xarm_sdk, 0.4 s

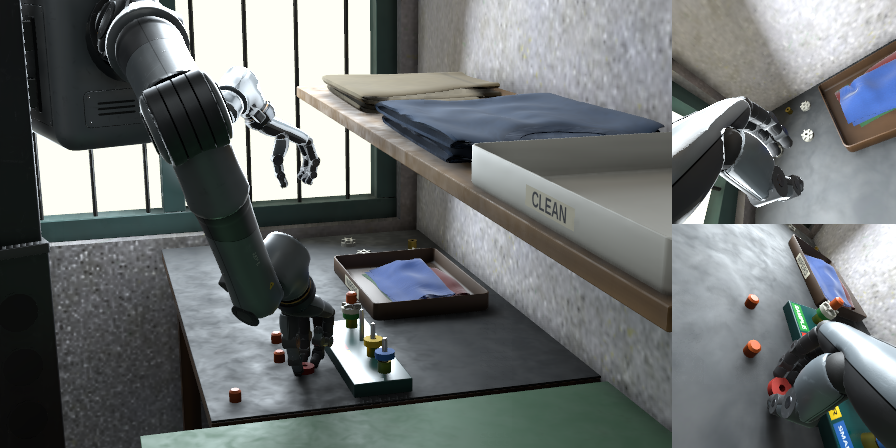R 275 -275 16, 1 0 -100, 81 59 0, 20, tips 17 27 123, 25 62 125, 6 65 124, -13 40 60. L 532 211 190, 4 -1 -100, -100 8 -4, 35, tips 17 -21 124, 26 -72 125, 6 -73 124, -15 -73 121. Base. Camera -444 -1588 633, 49 83 -26, 86 -51 -1
right.set_servo_cartesian([274.9, -274.7, 16.3, 179.8, 0.3, 125.9])
right.set_gripper_position(175)
right.move_thumb(16.8, 27.2, 123.1)
right.move_index(24.9, 62.4, 124.7)
right.move_middle(5.6, 64.6, 124.1)
right.move_ring(-13.2, 40.2, 59.9)
left.set_servo_cartesian([532.3, 211.4, 189.6, -177.5, -0.3, -94.5])
left.set_gripper_position(314)
left.move_thumb(16.9, -20.6, 123.8)
left.move_index(25.8, -72.3, 124.5)
left.move_middle(5.6, -72.7, 124.4)
left.move_ring(-14.9, -73.2, 121.4)
base.move(0.0, 0.0, 0.0)

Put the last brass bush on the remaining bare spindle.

right.set_servo_cartesian([275.0, -274.7, 20.2, 179.8, 0.3, 125.9])
right.set_gripper_position(42)
right.move_thumb(18.1, 40.0, 120.1)
right.move_index(24.0, 55.3, 122.1)
right.move_middle(5.6, 58.8, 121.5)
right.move_ring(-13.2, 41.2, 57.6)
left.set_servo_cartesian([532.2, 211.5, 189.6, -177.5, -0.3, -94.5])
left.set_gripper_position(312)
left.move_thumb(17.0, -20.5, 123.8)
left.move_index(25.8, -72.4, 124.5)
left.move_middle(5.6, -72.3, 124.4)
left.move_ring(-14.9, -72.8, 121.4)
